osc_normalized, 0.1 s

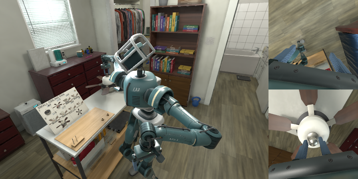R -158 -781 238, -1 0 -100, 82 -57 -1, 35. L 349 370 263, 1 0 -100, 93 -36 1, 110. Base. Camera 655 651 906, -57 -66 -49, -74 67 -4

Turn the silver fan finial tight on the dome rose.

[0.000, 0.000, 0.000, 0.000, 0.000, -0.326, 1.00, 0.000, 0.000, 0.000, 0.000, 0.000, 0.000, -1.00, 0.000, 0.000, 0.000]
